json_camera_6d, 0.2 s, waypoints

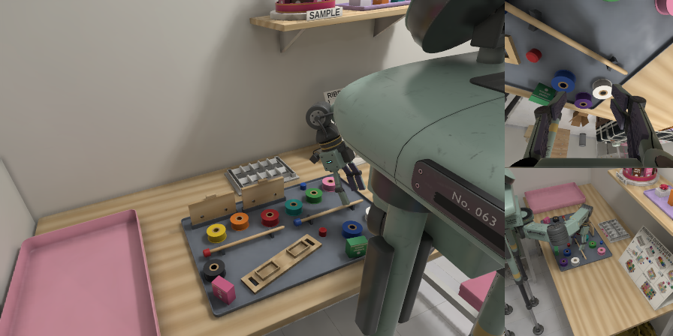R 288 72 957, 41 89 21, 62 -44 65, 74. Base. Camera 668, -7 -86 -51
{"arm": {"position": [0.288, 0.072, 0.957], "rotation": [-0.669, 0.141, 0.730, 0.617, -0.442, 0.651], "gripper": 0.074}, "base": [0.000, 0.000, 0.000]}

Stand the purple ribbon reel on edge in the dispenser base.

{"arm": {"position": [0.322, 0.092, 0.929], "rotation": [-0.551, 0.154, 0.820, 0.726, -0.395, 0.562], "gripper": 0.074}, "base": [0.000, 0.000, 0.000]}
